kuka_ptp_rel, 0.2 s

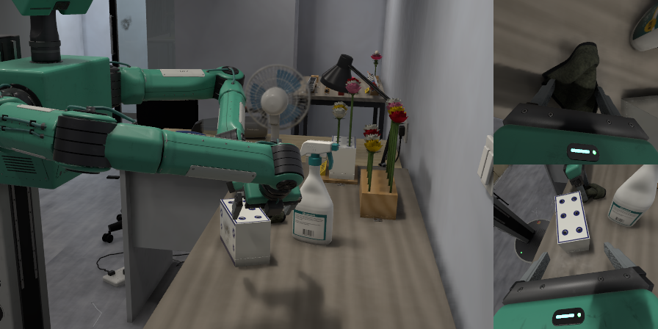R joints 96 33 -108 71 -34 77 -94, 652 -128 155, -34 62 -71, 87 49 0, 110. L joints 89 42 -108 116 -120 75 96, 557 186 27, 32 9 -94, 27 -96 0, 80. Torso joints 586. Base. Camera 928 -1324 630, -24 93 -29, 97 26 1

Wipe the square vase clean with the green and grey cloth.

L: PTP_REL {A1 -0.63, A2 -0.18, A3 -0.13, A4 -0.78, A5 -0.53, A6 -0.52, A7 -0.24}
